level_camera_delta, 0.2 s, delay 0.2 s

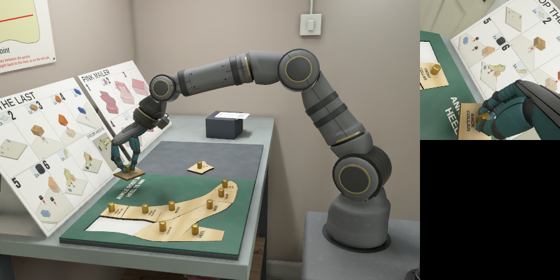R -215 351 892, 0 100 0, -99 0 -12, 6, tips 12 29 105, 21 48 106, 5 47 105. Base. Camera 1244, -1 31 95, 100 3 0

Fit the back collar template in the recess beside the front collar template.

R485500402500460500494t502511496i498493497m500497498 B500500500
